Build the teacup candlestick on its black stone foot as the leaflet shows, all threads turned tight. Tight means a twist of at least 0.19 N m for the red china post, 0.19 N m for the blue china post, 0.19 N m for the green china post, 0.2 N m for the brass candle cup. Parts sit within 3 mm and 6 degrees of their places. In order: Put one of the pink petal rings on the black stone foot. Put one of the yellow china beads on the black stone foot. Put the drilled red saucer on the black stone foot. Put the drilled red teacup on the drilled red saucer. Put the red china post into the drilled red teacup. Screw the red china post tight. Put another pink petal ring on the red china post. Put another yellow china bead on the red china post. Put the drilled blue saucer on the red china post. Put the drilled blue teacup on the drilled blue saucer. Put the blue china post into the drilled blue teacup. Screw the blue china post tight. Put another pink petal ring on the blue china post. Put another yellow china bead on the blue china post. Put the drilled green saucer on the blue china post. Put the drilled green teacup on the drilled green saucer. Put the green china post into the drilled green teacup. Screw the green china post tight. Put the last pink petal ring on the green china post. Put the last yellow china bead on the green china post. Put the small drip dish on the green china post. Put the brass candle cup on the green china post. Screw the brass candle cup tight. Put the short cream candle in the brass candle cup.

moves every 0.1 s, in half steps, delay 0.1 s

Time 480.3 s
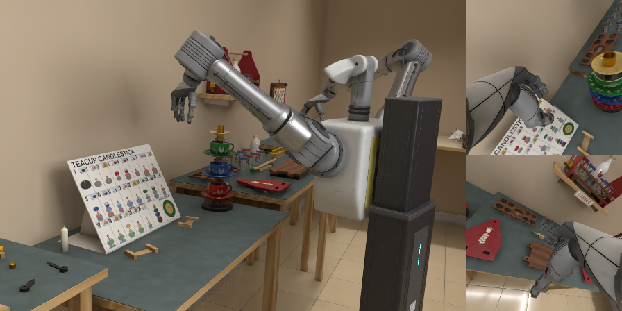C511 R589559778500600500424500565104t509490633i525612635m507613635r489613631e669482706 L454549676501600501561500421045t514480634i525418635m507419635r489456571e474493568

L428512412
L427512413500496500500
L427512415500494500500e501526440
L427512413498494499500
L429510414497494501500
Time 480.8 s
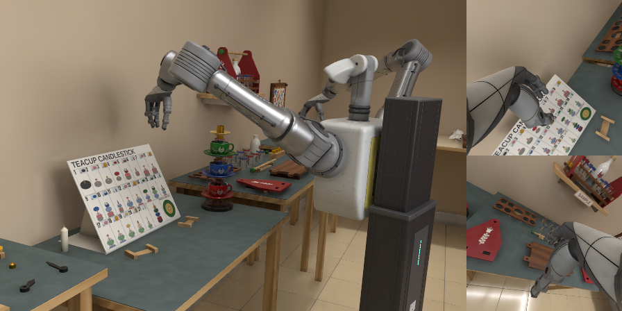C511 R589559778500600500424500565104t509490633i525612635m507613635r489613631e669482706 L434552654501600501565500424045t514480634i525418635m507419635r489456571e473501549

L429510414499494502500
L429510414499494502500
L427512413e507522461
L429510414500496500500e507516468
L429510414500494500500e505518473
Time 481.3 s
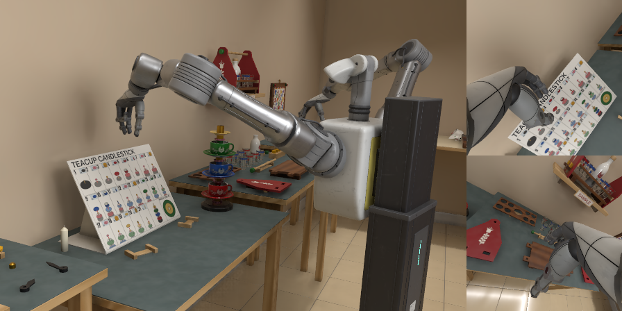C511 R589559778500600500424500565104t509490633i525612635m507613635r489613631e669482706 L415556631501600500568500427045t514480634i525418635m507419635r489456571e474508535

L429512414499494502500e503520477
L429512414499494502500e502516483
L429510414499494502500e502512487
L429510414499494502500
L428512416499494502500
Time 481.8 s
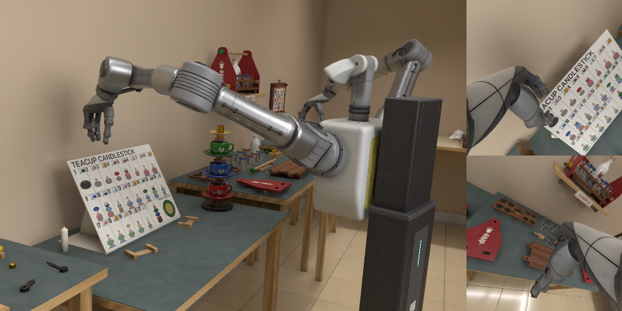C511 R589559778500600500424500565104t509490633i525612635m507613635r489613631e669482706 L396559609501600500572500430045t514480634i525418635m507419635r489456571e475513529

L430514417
L434516419499496502500
L445518432499494502500
L458520450
L478526473499498502500e493502510
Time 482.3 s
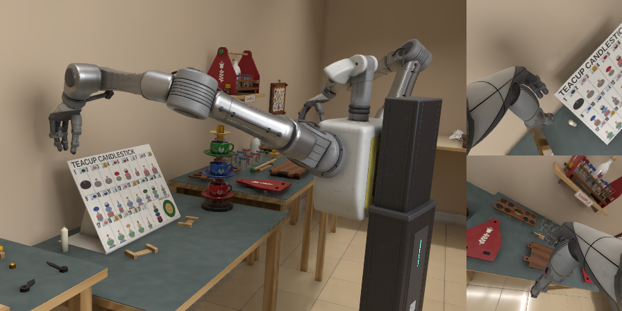C511 R589559778500600500424500565104t509490633i525612635m507613635r489613631e669482706 L378564589501600500575500434045t514480634i525418635m507419635r489456571e473517529

L494538490
L503554499
L504570500
L503576499
L503574499
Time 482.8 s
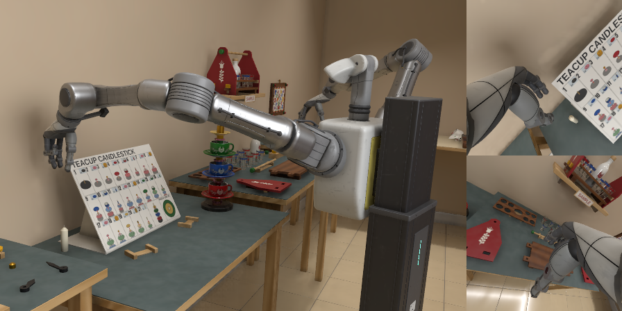C511 R589559778500600500424500565104t509490633i525612635m507613635r489613631e669482706 L376578587500600500575500434045t514480634i525418635m507419635r489456571e472519529

L502574501
L502574501e489514512
L503576499e488514514
L503574499e486518513
L503576499e484522514
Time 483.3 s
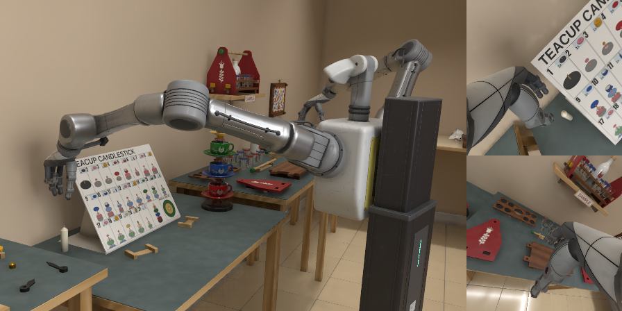C511 R589559778500600500424500565104t509490633i525612635m507613635r489613631e669482706 L376599587500600500575500434045t514480634i525418635m507419635r489456571e470524530

L503572499e485520517
L503546499
hold
hold
hold
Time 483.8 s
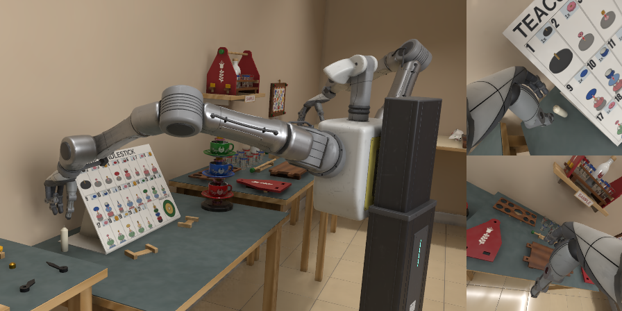C511 R589559778500600500424500565104t509490633i525612635m507613635r489613631e669482706 L376611587500600500575500434045t514480634i525418635m507419635r489456571e467527533

hold
hold
L502498501
L504496502
hold
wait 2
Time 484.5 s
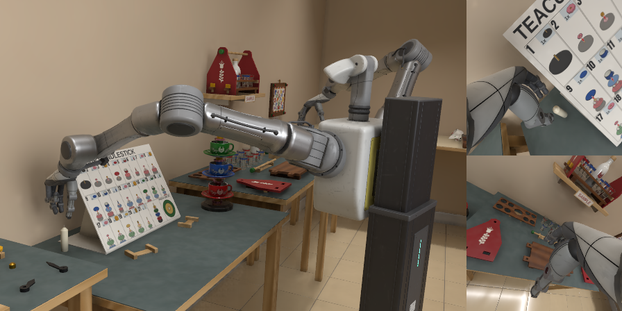C511 R589559778500600500424500565104t509490633i525612635m507613635r489613631e669482706 L376611587500600500575500434045t514480634i525418635m507419635r489456571e467527533

L502516501
L502530501
L503524499
hold
hold
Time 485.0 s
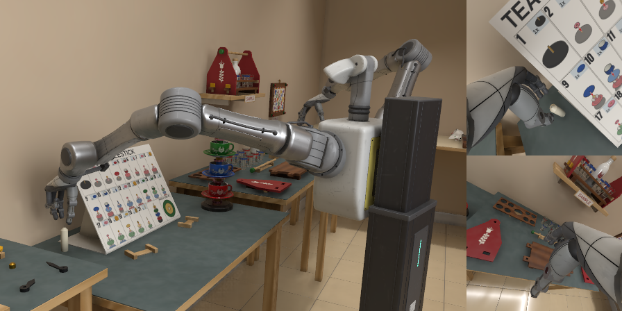C511 R589559778500600500424500565104t509490633i525612635m507613635r489613631e669482706 L376615587500600500575500434045t514480634i525418635m507419635r489456571e466529534

hold
L502512501t500498500i500502500m500501500
L502528501t501494500i500505500m500504500
L502540501
L503544499i500505500m500504500
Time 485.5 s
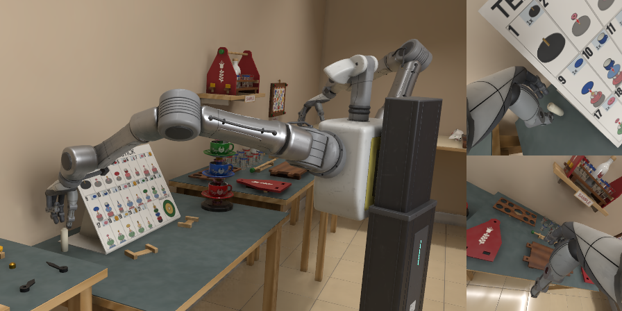C511 R589559778500600500424500565104t509490633i525612635m507613635r489613631e669482706 L377619587500600500575500434039t514476634i525421635m507421635r489456571e466530534

L503542499t501497500i500505500m500504500
L501534498t500497500i500505500m500504500
L503518499t500497500i500505500m500504500
L502504501t501497500i500505500m500504500
Lt501497500i500505500m500504500
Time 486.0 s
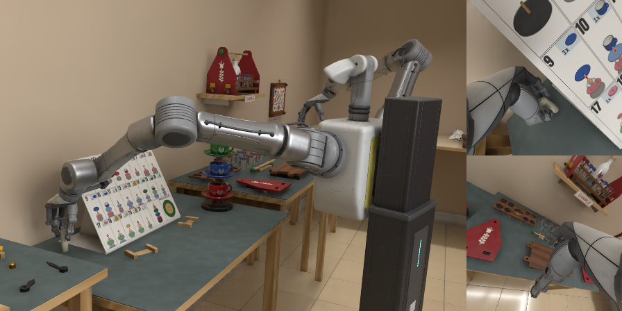C511 R589559778500600500424500565104t509490633i525612635m507613635r489613631e669482706 L377628587500600500575500434027t515472634i525429635m507427635r489456571e464534537

Lt501496500i500505500m500504500
Li500505500m500504500
Lt501497500i500505500m500504500
Lt501497500i500505500m500504500
Lt500501500i500501500m500504500
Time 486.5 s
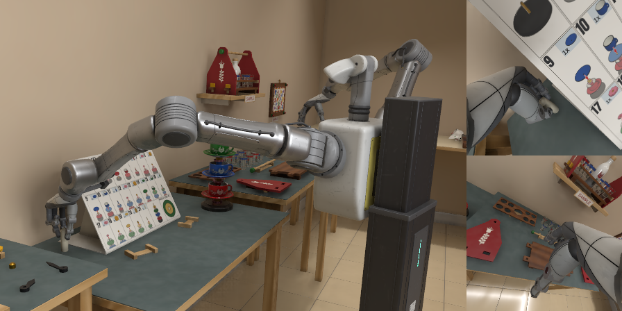C511 R589559778500600500424500565104t509490633i525612635m507613635r489613631e669482706 L376628587500600500575500434017t516468634i526436636m507433635r489456571e463534537

L503498499m500505500
Lm500505500
Lt500495499i500503499m500501499
Lt501488497i499506498m500502498r500500498
Lt501486497i499507498m500502498r500500497
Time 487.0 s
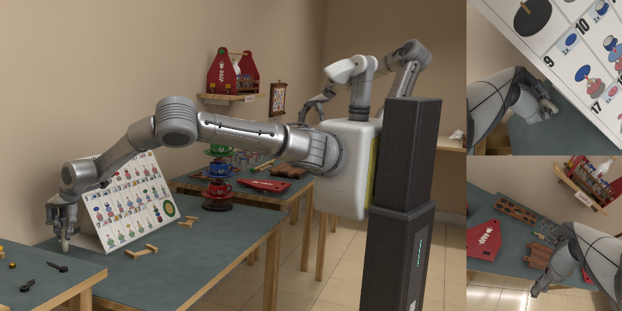C511 R589559778500600500424500565104t509490633i525612635m507613635r489613631e669482706 L376628587500600500575500434015t515469634i526437635m507437635r489456571e463534537

Lt501486497i499507498m500505498r500500497
L503494499t501487496i499508497r500500497
L503478499t501487496m499506497r500500497
L502458501t501488496i498508497r500500497e508478497
L502428501t501487496r500500497
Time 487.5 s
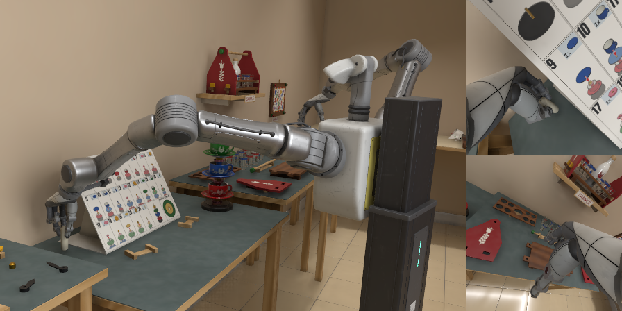C511 R589559778500600500424500565104t509490633i525612635m507613635r489613631e669482706 L376626587500600500575500434013t516466634i526438635m507437635r489456566e464534536

L503406499t501487496m500505498r500499497
L503400499t501487496r500499497
L503406499t501485496i498509497m500506498
L502414501t501483495i498510497m500507497r500499498e514476491
L502418501t501485496i498509497m500506498e513474496
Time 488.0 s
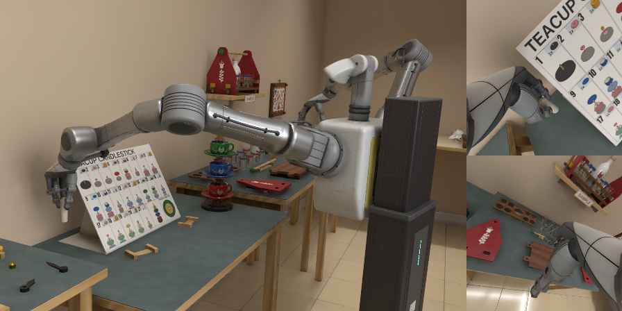C511 R589559778500600500424500565104t509490633i525612635m507613635r489613631e669482706 L376603587500600500575500434012t516466634i526437635m507437635r489455562e468526531

L502422501t501488496i498508497m500505498r499499499
L503422499t501488496r499499499
L503424499t501487496
L503424499t501487497
L502418501t501487497
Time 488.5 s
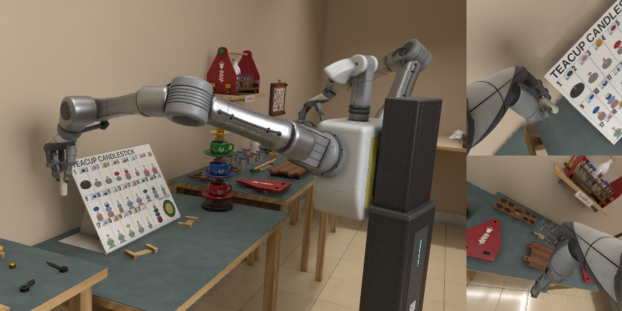C511 R589559778500600500424500565104t509490633i525612635m507613635r489613631e669482706 L376583587500600500575500434013t516466634i526438635m507437635r488454560e472521529

L504412502t501487497e504478509
L511418510t501487496e504476509
L520428522t500487496e505478507
L539440542t500487496
L558450563t500487496
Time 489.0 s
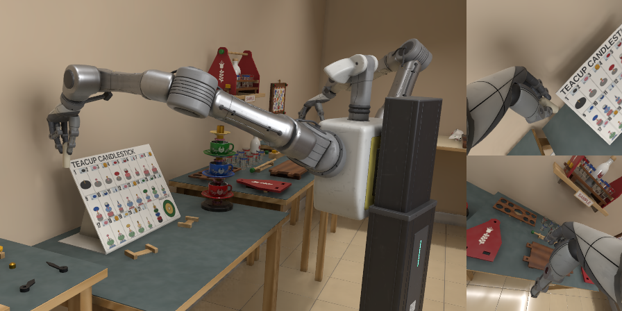C511 R589559778500600500424500565104t509490633i525612635m507613635r489613631e669482706 L379563590500600500575500434013t516466634i526437635m507437635r488454560e473516529

L568458578t500486496i499509497
L573466582501500498500t501484495i498510497m499506497
L574474583t501482494i498511496m499507496e503480513
L574478583t501481494e499478520
L574478583t501482494m500507497e497478523
